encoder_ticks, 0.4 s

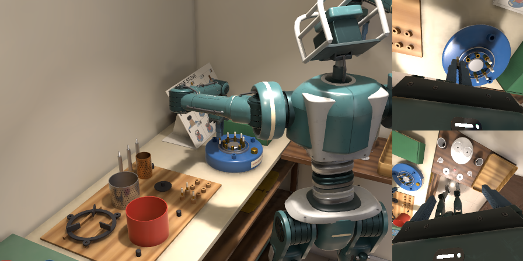R joints 136 27 -124 61 -51 102 -154, 524 -242 517, 0 0 -100, 0 -100 0, 110. L joints 82 52 -96 91 84 -78 94, 492 288 151, 0 1 -100, 81 -59 -1, 7. Torso joints 481. Base. Camera -1281 575 1101, 88 -9 -46, -12 -99 -3
3595,2356,636,2745,1469,3205,294,110,2978,2636,959,3080,3009,1156,3119,7,481,0,0,2048

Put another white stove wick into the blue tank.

3596,2357,636,2746,1469,3205,295,110,2967,2510,965,2909,3021,1164,3073,6,481,0,0,2048
